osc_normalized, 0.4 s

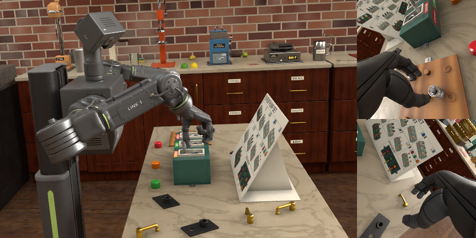R 391 -331 1053, 0 0 -100, 85 52 0, 41, tips 13 12 105, 20 66 106, 5 66 105, -8 34 55, -18 32 50. L 320 520 897, 0 0 -100, -50 87 0, 36, tips 12 -15 105, 20 -64 106, 5 -64 105, -8 -34 55, -18 -33 50. Base. Camera 393 -1601 1448, -4 97 -25, 100 3 -5

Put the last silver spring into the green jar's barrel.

[0.000, 0.000, 0.000, 0.000, 0.000, 0.000, -0.04, 0.000, 0.000, 0.000, 0.000, 0.000, 0.000, 0.000, 0.000, 0.000, 0.000, 0.000, 0.000, 0.000, 0.000, 0.000, 0.011, -0.014, -0.235, -0.011, -0.009, 0.000, 0.10, 0.000, 0.000, 0.000, 0.000, 0.000, 0.000, 0.000, 0.000, 0.000, 0.000, 0.000, 0.000, 0.000, 0.000, 0.000, 0.000, 0.000, 0.000]
